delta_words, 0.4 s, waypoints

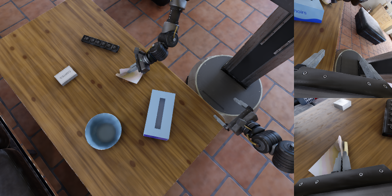R -83 827 459, -75 64 -17, -22 0 98, 2. L 390 740 209, -34 55 76, 72 -37 59, 110. Camera 1308, 2 94 33, 100 -2 0

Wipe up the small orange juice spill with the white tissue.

R left 7 down 1 near 65 tipaway 0 close 1 L right 0
